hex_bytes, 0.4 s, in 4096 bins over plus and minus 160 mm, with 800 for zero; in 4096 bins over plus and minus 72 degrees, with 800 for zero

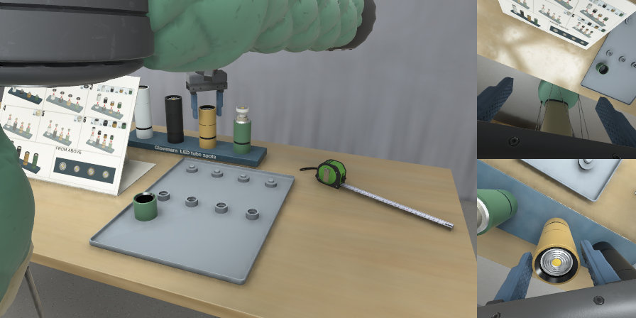R -87 382 1126, 0 100 0, -93 0 -37, 62. L -441 30 852, 0 100 0, 99 0 -16, 110. Camera 511, 1 43 90, 100 -1 0

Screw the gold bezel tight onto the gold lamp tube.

7FF7FD805800800800966800800800800800800000
